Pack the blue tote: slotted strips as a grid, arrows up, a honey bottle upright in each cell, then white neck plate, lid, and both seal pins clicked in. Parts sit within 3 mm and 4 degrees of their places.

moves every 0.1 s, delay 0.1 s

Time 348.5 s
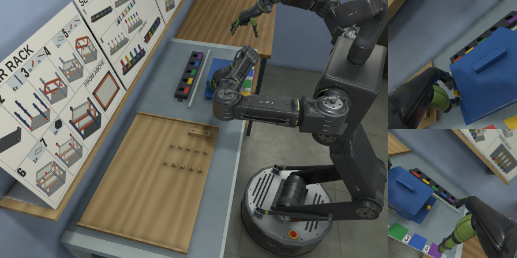C549 R568681567501600500402501522096t515488623i524606624m507606625r490541566l478539560e664652577 L536709497500600500598500479026t515474624i524433625m506433625r490459566l479460559e533660420

L500506499
L501509498
L501509498
L500506499
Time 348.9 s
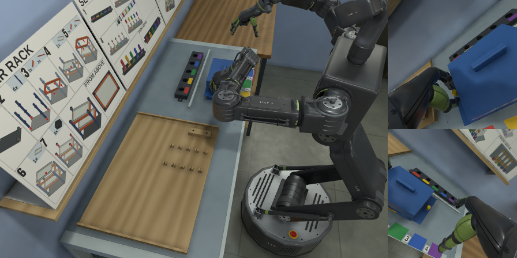C549 R568681567501600500402501522096t515488623i524606624m507606625r490541566l478539560e664652577 L536712497500600500598500479026t515474624i524433625m506433625r490459566l478461560e533661420

hold
hold
Lt500495500i500504500m500505500
hold
Lt500495500i500504500m500505500
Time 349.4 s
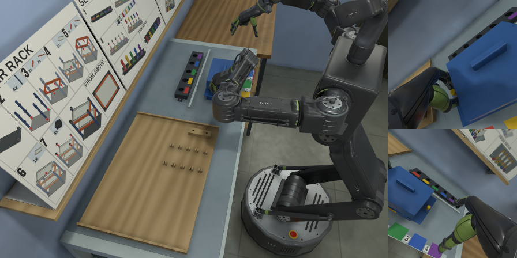C549 R568681567501600500402501522096t515488623i524606624m507606625r490541566l478539560e664652577 L536713498500600500598500479025t515473624i524433625m506434625r490459566l478461560e533662420

Lt500496500i500504500m500505500
Lt500499500i500499500m500501500
Lt501491497i499504499m500505498r500500499l501499498
Lt502482493i499508497m499509495r500500497
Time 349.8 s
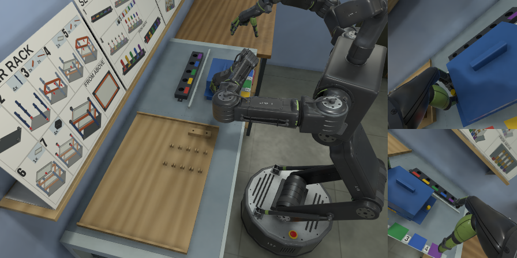C549 R568681567501600500402501522096t515488623i524606624m507606625r490541566l478539560e664652577 L536713498500600500598500479015t515468624i524438625m506438626r490459566l478461560e533662420

Lt501489496i499505498m500506497l501499497
Lm500506497r500500497
L500497498t501487495i499505498m500508496r500500497l500500498
L501495498t501482493i499508498m499511495l500500498
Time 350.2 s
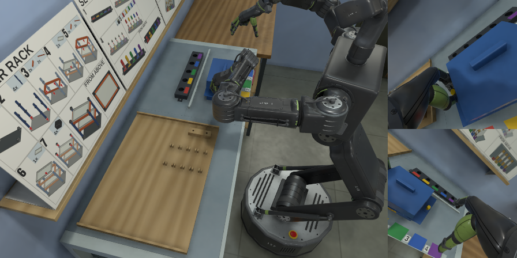C549 R568681567501600500402501522096t515488623i524606624m507606625r490541566l478539560e664652577 L536713497500600500598500479011t516465623i523440624m506438625r490459562l479460557e533662420

Lt501481493r500500497l500500498
Lt501478491i498510497m499513494l500499498
Lt502476489i498511495m500514493r500500497l500499498
L500496499t502476489m500515493l500499498
